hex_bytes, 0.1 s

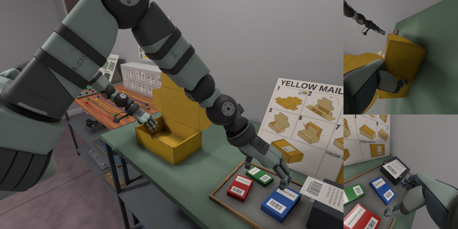R 211 343 376, 16 97 18, 77 -1 -64, 72, tips 12 -3 104, 18 81 105, 4 82 105, -10 83 102. L -122 439 797, 44 88 14, -65 21 73, 3, tips 11 -34 102, 17 -49 105, 4 -50 105, -11 -52 102. Base. Camera 1317, -3 41 91, 100 6 0

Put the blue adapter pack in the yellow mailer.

7EE8778377CB8278EA1AD800800800800800800800800800800800800800800800800800800FFF800800800800800800800800800800800800800800800
